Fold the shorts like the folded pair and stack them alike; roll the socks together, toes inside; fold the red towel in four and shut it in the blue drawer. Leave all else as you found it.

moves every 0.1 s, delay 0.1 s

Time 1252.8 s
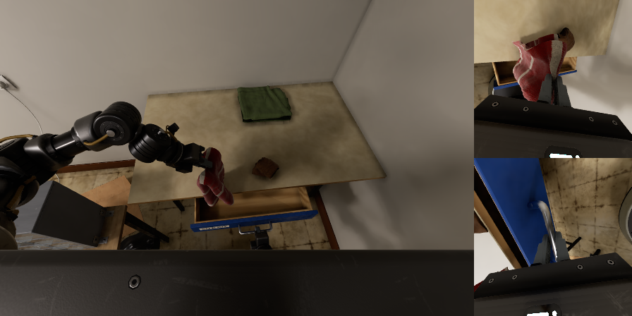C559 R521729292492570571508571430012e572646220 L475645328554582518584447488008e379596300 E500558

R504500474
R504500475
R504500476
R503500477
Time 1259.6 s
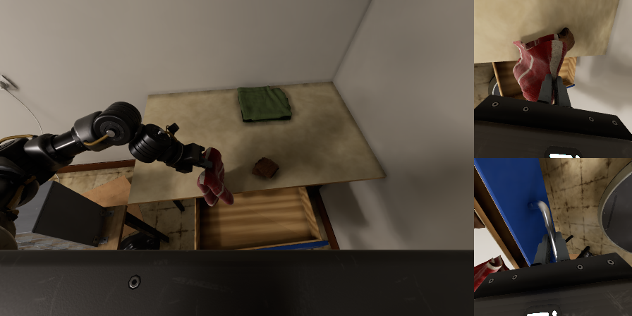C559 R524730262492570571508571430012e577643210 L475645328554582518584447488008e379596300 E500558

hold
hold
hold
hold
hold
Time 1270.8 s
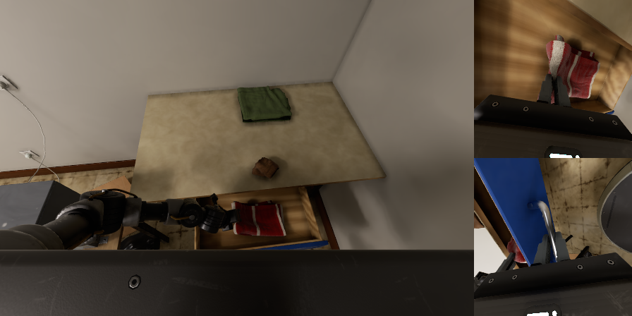C559 R524730262492571570508571430012e577643211 L498717304538589525591459509007e410630285 E500558

L491510499
L490510499
L490512499
L490512500
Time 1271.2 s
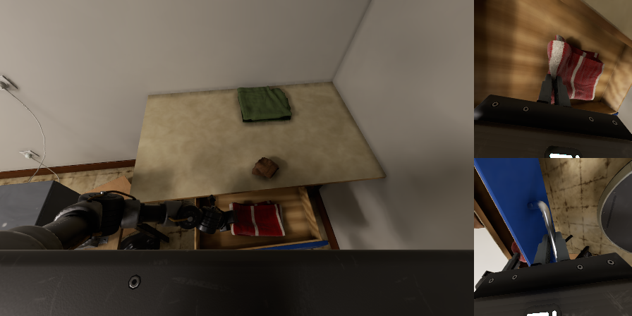C559 R524730262492571570508571430012e577643211 L494721304538589525591459509007e409630284 E500558

L489513499
L489512500
L490512499
L491511499e499500500
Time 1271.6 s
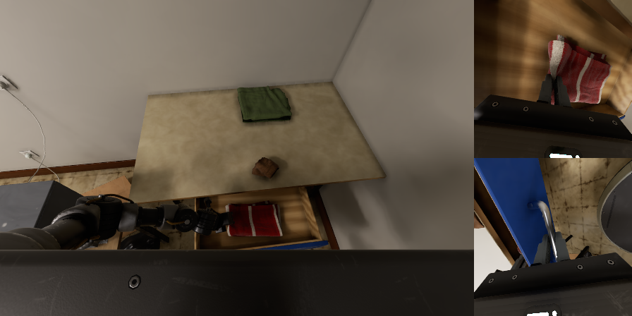C559 R524730262492571570508571430012e577643211 L490726304538589525591459509007e407631282 E500558

L491510499
L493508500
L496505500
L498502499500500501500
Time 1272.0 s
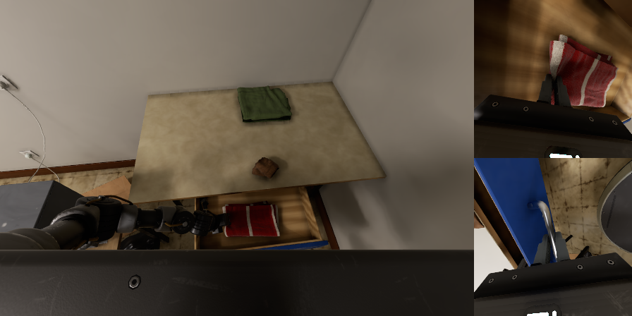C559 R524730262492571570508571430012e577643211 L487730304538589525591459509007e407631281 E500558

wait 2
L500500500
hold
L500500500500500500510
L500500500500500501508
L499500500500500502526
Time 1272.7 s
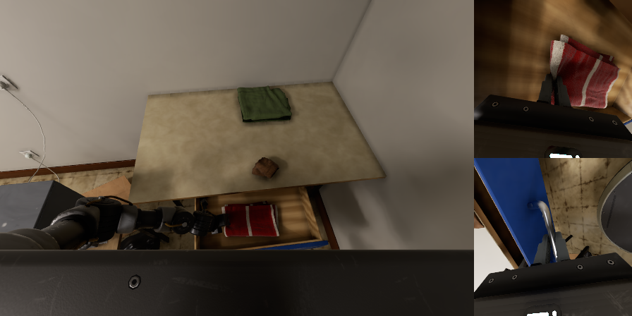C559 R524730262492571570508571430012e577643211 L486730304538589525591459509008e407631281 E500558

L499498500500500502500
L498496500499500502520
L497494499499500503500
L496492500500500504500
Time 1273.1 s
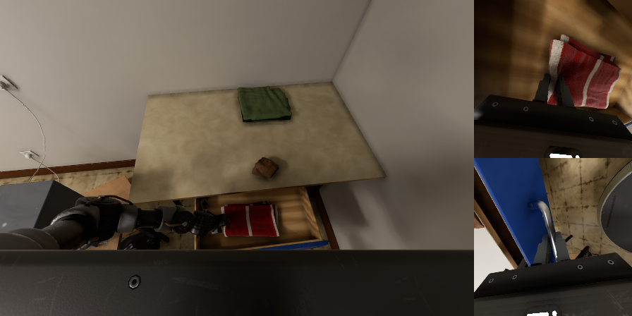C559 R524730262492571570508571430012e577643211 L485730304535590524592462510016e406631282 E500558

L495488500500500505500
L495484500500500505500
L497482499499500504500
L499483499499500503500
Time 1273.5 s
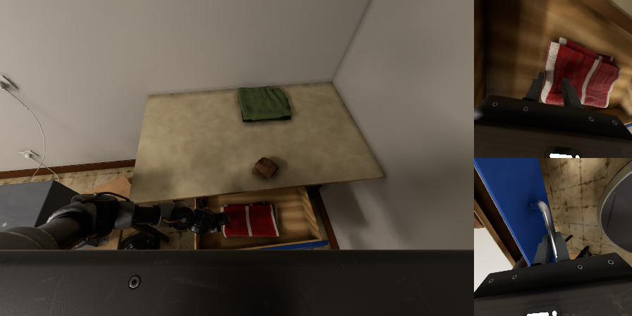C559 R524730262492571570508571430012e577643211 L483725304530592524594467510036e405629283 E500558

L500484500500500503500e498495507
L500485499500500503500e499495507
L501485499
L501486499499500502500
